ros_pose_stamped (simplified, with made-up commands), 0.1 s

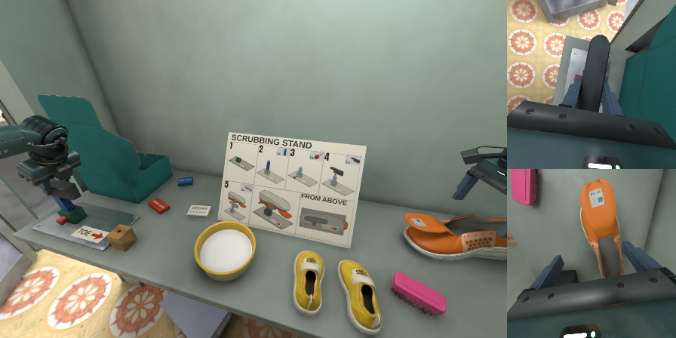R 436 -538 169, 0 0 -100, 99 -12 0, 110. L 559 590 151, 15 49 -86, 96 -27 1, 36. Base. Head 0 32. Camera 120 1 481, 85 0 -52, 0 -100 0
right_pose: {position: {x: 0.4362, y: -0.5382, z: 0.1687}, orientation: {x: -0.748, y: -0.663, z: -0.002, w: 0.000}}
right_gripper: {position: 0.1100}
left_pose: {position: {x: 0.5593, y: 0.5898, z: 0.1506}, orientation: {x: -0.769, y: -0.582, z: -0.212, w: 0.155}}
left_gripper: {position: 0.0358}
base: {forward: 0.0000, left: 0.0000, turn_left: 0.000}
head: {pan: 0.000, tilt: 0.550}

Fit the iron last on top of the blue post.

right_pose: {position: {x: 0.4356, y: -0.5388, z: 0.1686}, orientation: {x: -0.748, y: -0.663, z: -0.002, w: 0.000}}
left_pose: {position: {x: 0.5583, y: 0.5888, z: 0.1476}, orientation: {x: -0.769, y: -0.582, z: -0.213, w: 0.155}}
left_gripper: {position: 0.0203}
base: {forward: 0.0000, left: 0.0002, turn_left: 0.000}
